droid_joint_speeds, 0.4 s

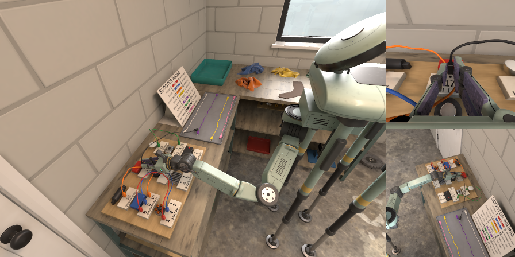R joints -79 67 72 92 126 38 -12, 904 332 78, 94 4 -34, 4 -100 0, 12. Torso joints 581. Base. Camera 439 808 812, 28 -71 -64, -94 -33 -5

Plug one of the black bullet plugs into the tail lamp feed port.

[-0.01, -0.07, 0.07, -0.03, 0.04, -0.09, 0.02, 0.94, 0.002, 0.000, 0.000, 0.000]
